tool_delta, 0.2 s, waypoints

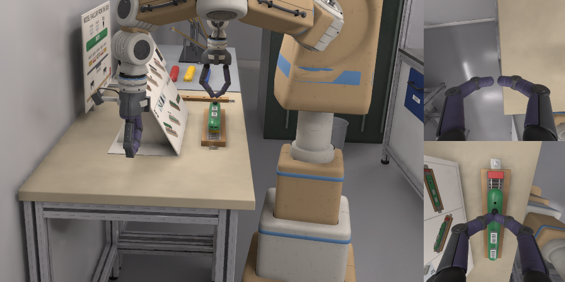R 28 456 1694, 0 100 0, 100 0 -3, 0, tips 0 -9 144, 0 6 144. L -153 442 1107, 0 100 0, 7 0 100, 5, tips 0 13 129, 0 -8 129. Base. Camera 548, 1 34 94, 100 -4 0

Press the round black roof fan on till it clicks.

R501505465500500500550t500475502i500527503 L499500499500500500495t500482487i500524480 B500500500
